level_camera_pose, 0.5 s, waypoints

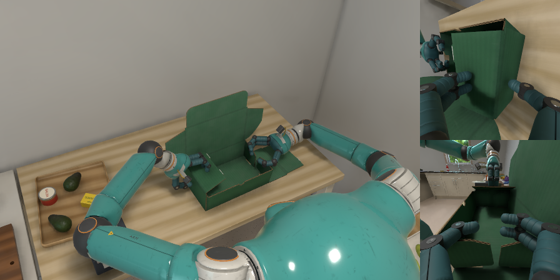R 176 940 954, -86 16 -49, -50 -7 86, 32, tips 0 -25 129, 12 25 131, -12 23 130. L -16 938 859, 57 75 32, -65 66 -37, 60, tips 0 39 138, 12 -38 139, -12 -38 139. Base. Camera 1028, 2 67 74, 100 -3 0
R544735489414516451450493586032t500500500i500500500m500500500 L496734465557575532435566463060t500500500i500500500m500500500 B500500500

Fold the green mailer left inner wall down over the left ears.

R544737489414515451450494586032i500500499 L499740467540589522423546456061i500501500m500499500 B499500500
